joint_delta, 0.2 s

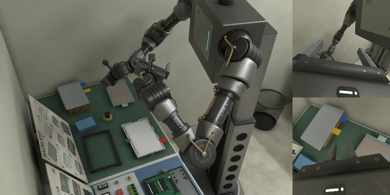R joints 28 32 -64 89 25 -77 -109, 585 -323 122, 58 -41 -71, -58 -82 0, 30. L joints 42 40 -23 126 -60 38 -130, 359 93 538, -35 -93 -9, -87 35 -35, 110. Torso joints 942. Base. Camera 576 1123 1244, -13 -75 -65, -98 18 -1

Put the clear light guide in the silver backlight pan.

R502502493503505497501500 L498502503505502499503500 B519499456
